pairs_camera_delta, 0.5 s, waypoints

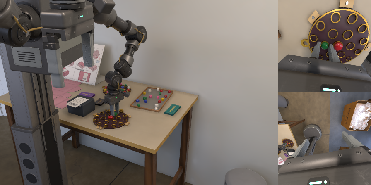R -129 -45 541, 0 91 42, -30 40 -87, 110. L -139 115 1547, 0 91 42, -62 33 -71, 27. Base. Camera 779, 0 -91 -42

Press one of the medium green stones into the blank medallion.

R: position x=+0 y=+0 z=+0 | L: position x=+0 y=-13 z=-6 rotation rx=+0.0 ry=-0.1 rz=+0.1 | base forward=+0 left=+0 turn_left=+0.0
